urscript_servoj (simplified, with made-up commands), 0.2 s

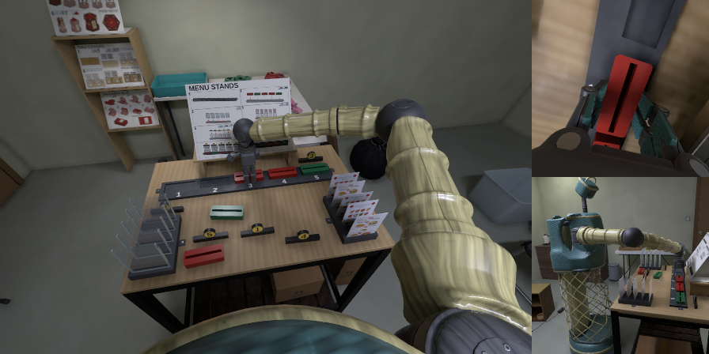R joints 93 39 71 91 88 73 -28, 822 -187 12, 5 -3 -100, 99 -15 6, 49. Torso joints 692. Base. Head -19 44. Camera 128 -27 679, 68 -23 -69, -32 -95 0
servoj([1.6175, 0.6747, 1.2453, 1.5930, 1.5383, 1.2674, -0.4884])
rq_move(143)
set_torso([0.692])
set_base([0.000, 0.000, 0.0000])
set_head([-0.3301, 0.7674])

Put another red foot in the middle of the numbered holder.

servoj([1.6027, 0.6703, 1.2581, 1.5550, 1.5958, 1.2768, -0.5369])
rq_move(172)
set_base([0.000, 0.000, 0.0005])
